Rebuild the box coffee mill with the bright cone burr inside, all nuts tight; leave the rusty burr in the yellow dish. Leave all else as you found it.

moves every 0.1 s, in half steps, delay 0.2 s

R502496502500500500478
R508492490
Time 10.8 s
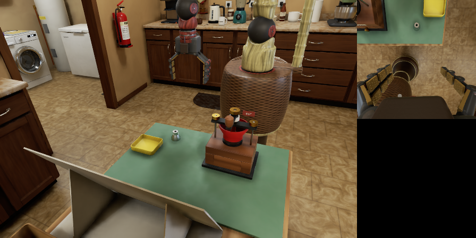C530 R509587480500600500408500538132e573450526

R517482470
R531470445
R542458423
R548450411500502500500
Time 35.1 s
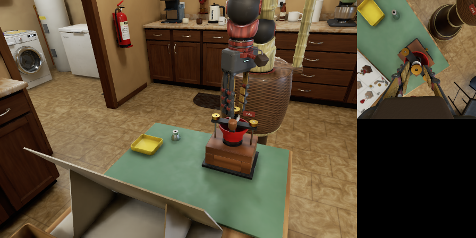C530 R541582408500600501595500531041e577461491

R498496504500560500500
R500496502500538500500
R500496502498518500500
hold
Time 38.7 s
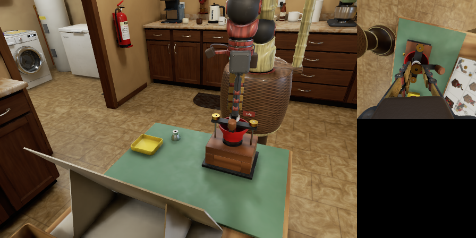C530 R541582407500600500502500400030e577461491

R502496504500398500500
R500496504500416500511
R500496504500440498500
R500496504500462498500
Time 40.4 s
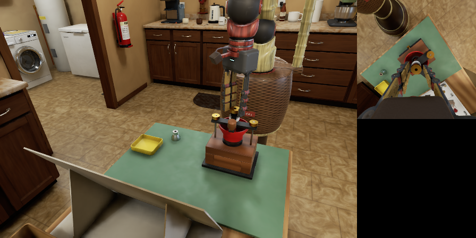C530 R541581407501600501529500404041e577461491

R498496502500618502500
R498496502500618500500
R498498502500616500500
R500496504500616500500
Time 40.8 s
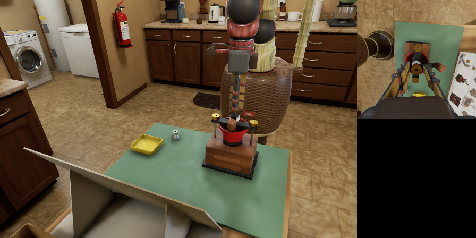C530 R541582407500600500449501414041e577461491

R500498504500616500500
R500496504500618502500
R498496502500618502500
R500496502500616500500
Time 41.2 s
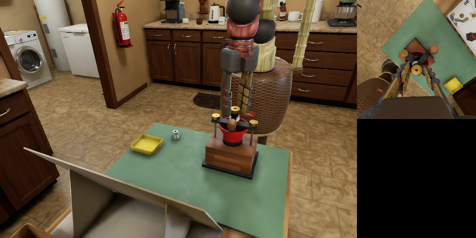C530 R541582408501600500402501480041e577461492

R500498502500616500500
R498498504500616500500
R498496504500616500500
R500496504500616500500
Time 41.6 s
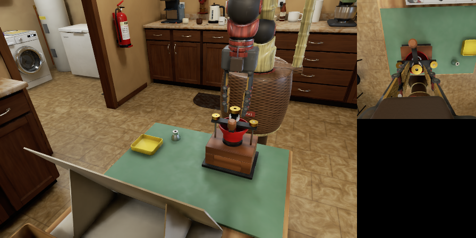C530 R541582407500600501426500567041e577461491

R500496502500616502500
R500496502500618502500
R500496502500618500500
R500498504498616500500
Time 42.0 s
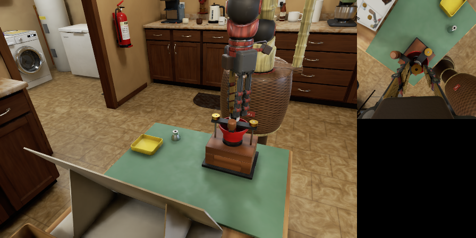C530 R541582407500600501490499599041e577461491

R498498504500616502500
R498496504500616502500
R500496502500616500500
R500496502498614500500
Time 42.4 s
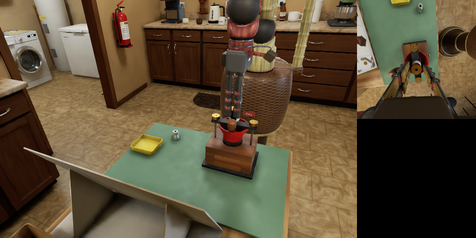C530 R541582408500600501567499574041e577461491

R500498502500602500500
R500496502500584500484
R500498504500560500500
R498496504500538502500
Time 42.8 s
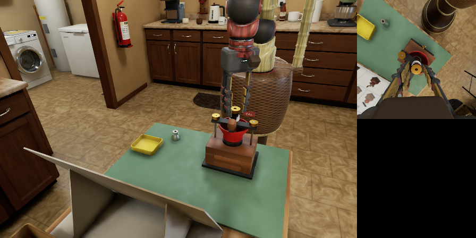C530 R541582407501600501600499507041e577461491

R498496504500518502500
R500496502500506500500
Re496496488
hold
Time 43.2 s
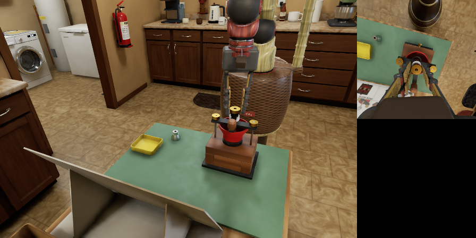C530 R541582408500600501599500483030e577461491

R500496502500500500493
R500496502498500500504
hold
hold
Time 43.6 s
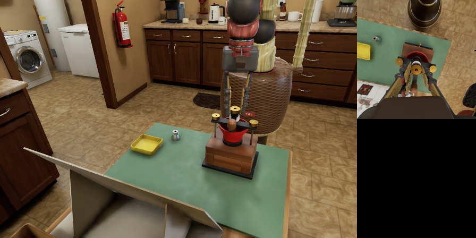C530 R541582408500600501598500483030e577461491

hold
hold
R500496502500454500500
R500496502500410500500
R500496502500390498500
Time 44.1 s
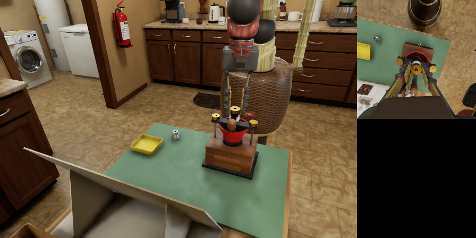C530 R541582408500600501600500503030e577461491

R500496502500388498500
R500496502500388498500
R500496502500388498500
R500496502500388498500
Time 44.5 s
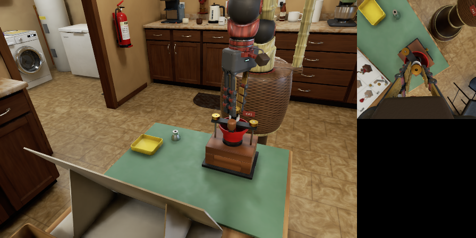C530 R541582408500600500575500567030e577461491

R500496502500388498500
R500496502502388498500
R500496502502388498500
R500496502502388498500
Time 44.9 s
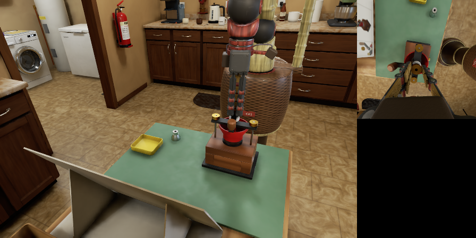C530 R541581408500600500494500600030e577460492

R500496502500388500500
R502496502500388500500
R502496502500388500500
R502496502500388500500
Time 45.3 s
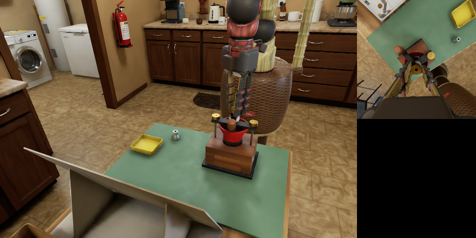C530 R541581408500600500431500572030e577461492

R502496502500386500500
R502496504502386498500
R502496504502388498500
R502496504500388500500
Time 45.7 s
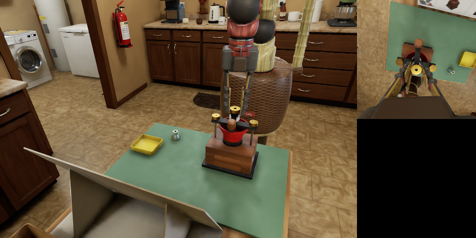C530 R541581407500600500400500490030e577461492

R502496504500388498500
R500496504500388498500
R500496504500388500500
R500496504500388500500
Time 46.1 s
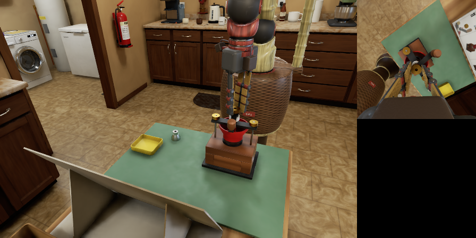C530 R541581407500600500438500422030e577460492

R500496504502388498500
R500496504502388498500
R500496504500390500500
R500496504500402500500
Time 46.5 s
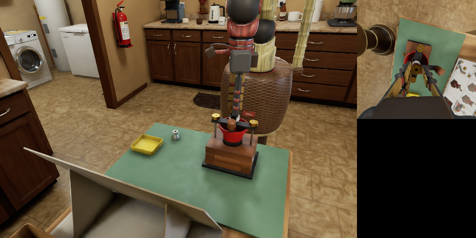C530 R541581407501600500503500400030e577461492

R500496504500416500500
R500496502500440500500
R500496502500462500500
R498496502500482500500
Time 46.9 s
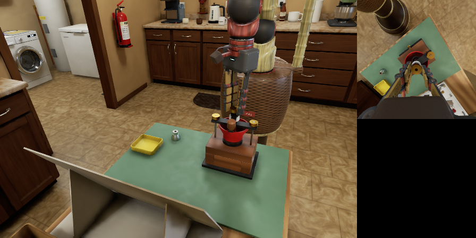C530 R541581408500600500561500421030e577461492

hold
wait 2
R500496504
R500494504
R500490504
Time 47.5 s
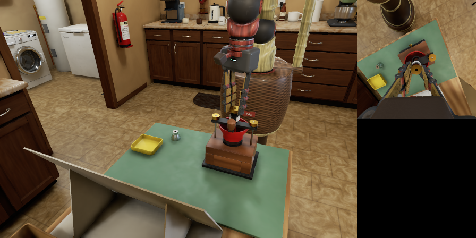C530 R541581407500600500565500424030e577461492

R500490502
R498492502
hold
hold
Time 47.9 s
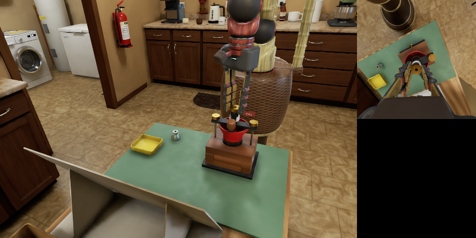C530 R541580408500600500565500424030e577460492

R500496504
hold
hold
hold
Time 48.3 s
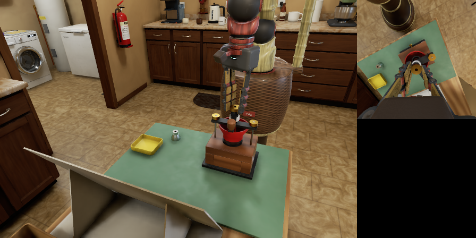C530 R541580408500600500565500424030e577460492

R500496502
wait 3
R500480504
R500464502500500498500
R500452492500508498500
R502454478500518500500
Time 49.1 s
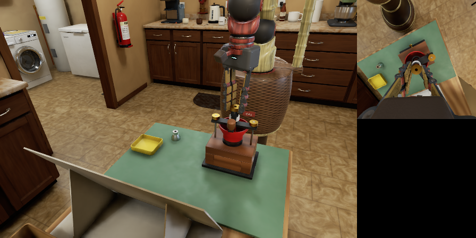C530 R541578408500600500565500424030e577459493

R503460452500528500500
R507466430500536500500
R508480414500538500500
R508494412498538500500
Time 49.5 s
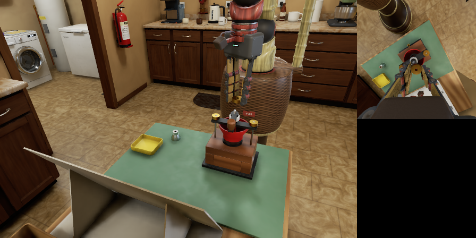C530 R542569398501600501550500413030e577461488

R510512416498540500500
R508522420498540500500
R506538426498540500500
R507550432498538500500
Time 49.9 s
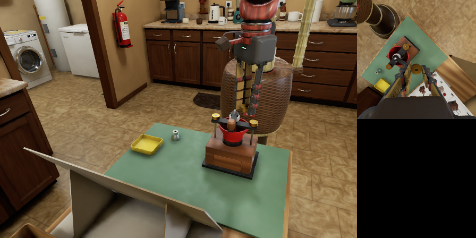C530 R544570382501600501527501404030e576471474

R505564440498538502500
R505572448498540502500
R503576458496540500500
R503580468496538500500
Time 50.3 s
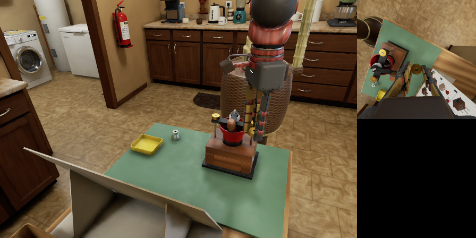C530 R545584366500600501496502400030e574484462

R501582476498538500500
R502586480498540500500
R500588484498540500500
R500588490498538500500
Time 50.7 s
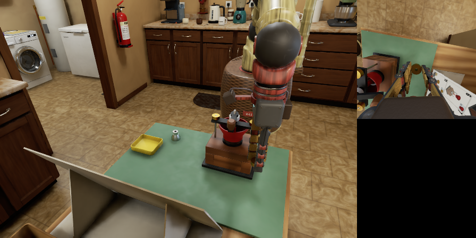C530 R546599360501600501471501404030e573495454

R500586496498536500500
R500580500498536500500
R500566502500530500500
R500552502500522500513
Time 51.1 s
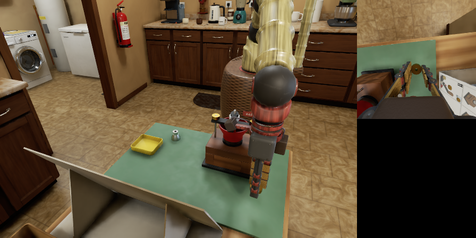C530 R546620357501600500444501417030e572506449

R498536502
R498524504498504502500
R498508504
hold
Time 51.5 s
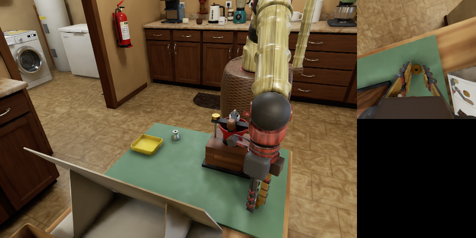C530 R546629357500600500435500424034e571511447

R500496502
hold
hold
hold
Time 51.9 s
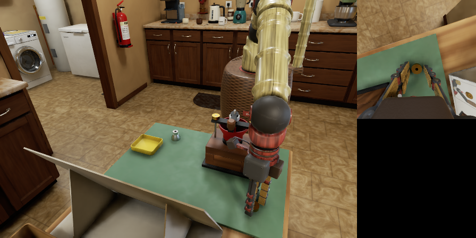C530 R546630357500600500435500424043e572511447

R498478504
R498460504500502498488
R498442502502510498500
R500438506504520498500
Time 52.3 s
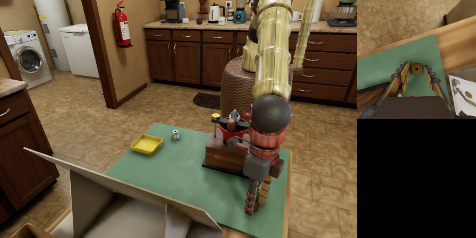C530 R546626357500600500435500424043e572509448

R498428508504530498500
R498416510506536498500
R496410514506538498500
R496412520508538500500
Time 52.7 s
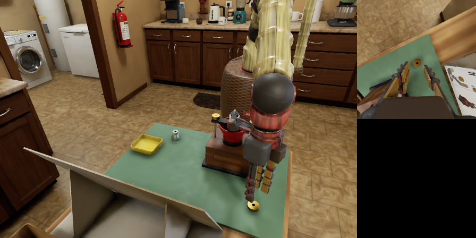C530 R546612358502600502422503438034e572503450

R493414524508538500500
R493414528506538500500
R491418536506538500500
R491418540508538500500
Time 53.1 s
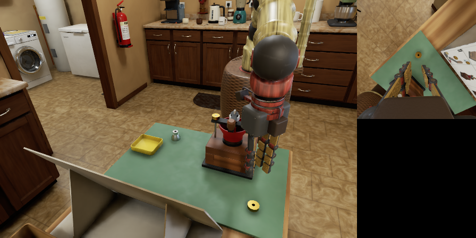C530 R545595362503600506408505462031e572495454

R489422546508538500500
R489428552508538502500
R487434560508538502500
R485440566508538502500
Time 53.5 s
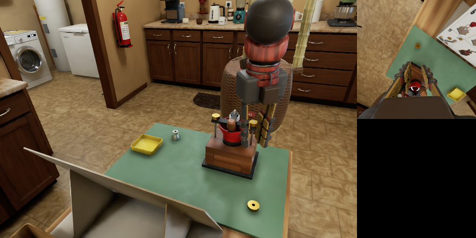C530 R543580371505599510401506489031e572485461

R482450572510538502500
R480462578510538502500
R480478580508538502500
R482496578508536502500
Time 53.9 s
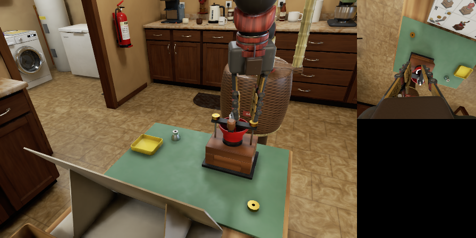C530 R540569385507599514401504517031e571475471

R485514562508530502500
R491526542508524502500
R494528522506516502500
R496520510504510502500
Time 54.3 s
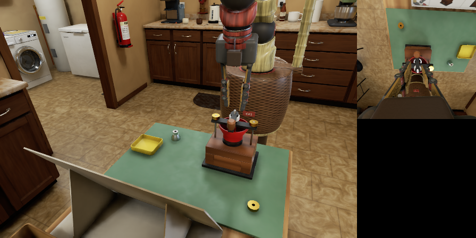C530 R537573398509598518408501540031e570470477

hold
hold
R502496504
hold
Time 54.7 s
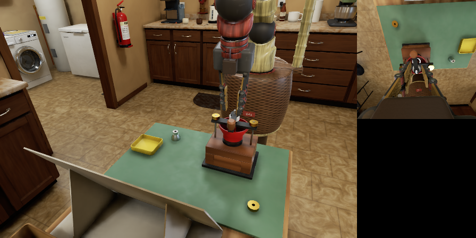C530 R537575398509598518409500542031e570471477

hold
hold
R498498502
hold
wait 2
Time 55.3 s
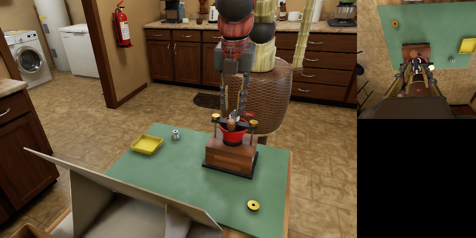C530 R537575398509598518409500542031e570471477

R502506502498494500500
R504516502498488500500
R504520502500486500500
R502520502500488500500
R502528502
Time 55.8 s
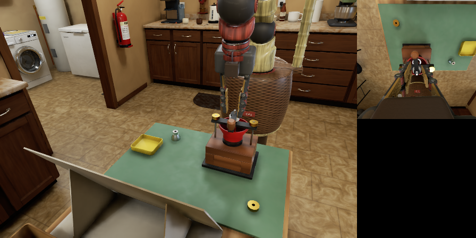C530 R537578398508598518407500536031e570472476

R502536504500498500478
R500532504
R498522502
R498510502
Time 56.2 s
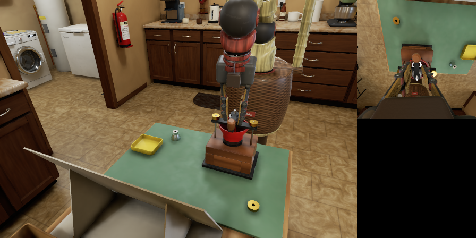C530 R538586398507598519406500534031e570474474

hold
R500496504
hold
hold
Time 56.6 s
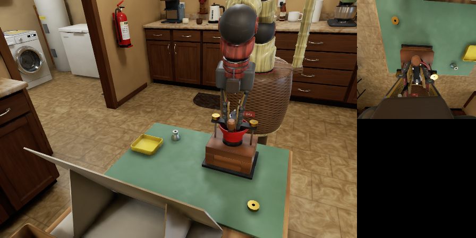C530 R538587398507598519406500534016e569475473

hold
hold
R500490504494500502500
R500482506486500504500
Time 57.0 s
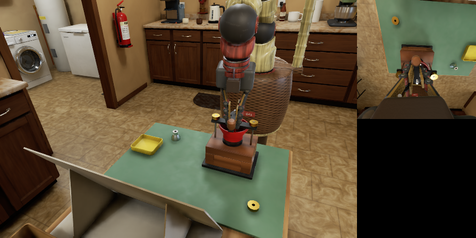C530 R538587398507598519406500534015e570475474

R500476506480500506500
R500474506478500508500
R500476506482500506500
R500476506486500504500
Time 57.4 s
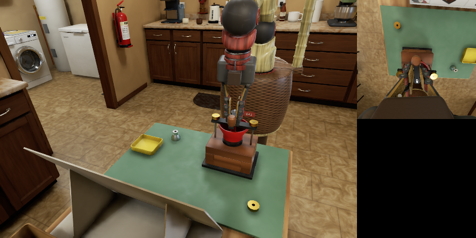C530 R538583398502600506406500534015e573468481

R500468504
R504460504
R524460505
R550470507500502500500
